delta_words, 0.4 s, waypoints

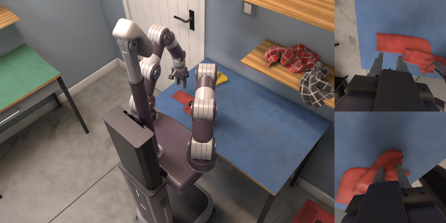R 112 1273 1001, 0 100 0, 4 0 -100, 36. L -24 1187 1214, 1 100 0, 70 -1 -71, 40. Base. Camera 2066, -7 76 65, 100 9 0

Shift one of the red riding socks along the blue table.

R down 7 tipaway 0 L right 0 B500500500
